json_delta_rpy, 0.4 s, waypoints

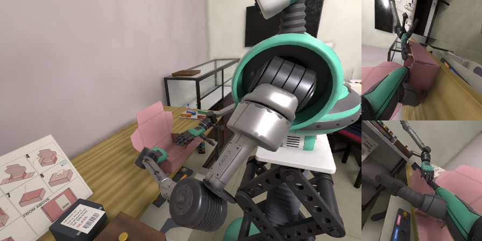R 432 -110 4, 25 43 -87, 26 83 49, 96, tips 123 19 43, 27 144 97, 4 153 102, -17 145 98, -40 123 85. L 505 100 23, 55 -18 -81, 18 98 -9, 4, tips 15 -40 123, 21 -59 125, 4 -59 125, -13 -60 121, -27 -59 109. Base. Camera 12 623 563, 49 -77 -41, -86 -49 -10

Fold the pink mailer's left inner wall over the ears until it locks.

{"right": {"position": {"x": -0.3, "y": -0.1, "z": 0.1}, "index": {"index_x": 0.1, "index_y": 0.0, "index_z": 0.1}, "middle": {"middle_x": 0.1, "middle_y": -0.7, "middle_z": -0.2}, "ring": {"ring_x": 0.1, "ring_y": 0.0, "ring_z": 0.0}, "little": {"little_x": -0.1, "little_y": 0.0, "little_z": 0.0}}, "left": {"position": {"x": 0.5, "y": 0.1, "z": -9.7}, "rotation": {"roll": -1.5, "pitch": -7.9, "yaw": -1.9}, "grip": 0.00, "thumb": {"thumb_x": 2.5, "thumb_y": -16.3, "thumb_z": -6.7}, "index": {"index_x": -0.1, "index_y": 9.3, "index_z": -3.1}, "middle": {"middle_x": -0.1, "middle_y": 4.5, "middle_z": -2.1}, "ring": {"ring_x": 0.2, "ring_y": 0.7, "ring_z": -0.9}, "little": {"little_x": -0.5, "little_y": -0.1, "little_z": 0.1}}}
